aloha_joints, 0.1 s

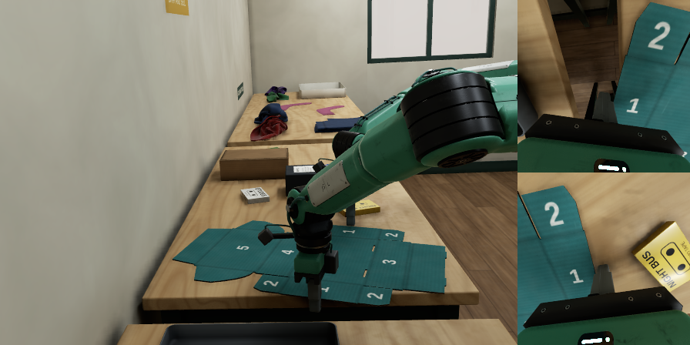R joints 81 32 -101 89 82 -74 60, 616 -152 812, 0 -1 -100, -1 -100 1, 0. L joints 94 40 -125 89 95 -58 46, 616 275 798, -1 -1 -100, -1 -100 1, 0. Torso joints 629. Base. Camera 403 1151 1316, 33 -91 -26, -94 -33 -5
[1.647, 0.697, -2.178, 1.561, 1.656, -1.012, 0.808, 0.00, 1.405, 0.556, -1.765, 1.550, 1.427, -1.292, 1.043, 0.00, 0.629, 0.000, 0.000, 0.000]

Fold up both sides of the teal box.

[1.652, 0.685, -2.171, 1.569, 1.656, -1.021, 0.827, 0.00, 1.401, 0.542, -1.764, 1.546, 1.427, -1.289, 1.051, 0.00, 0.628, 0.000, 0.000, 0.000]
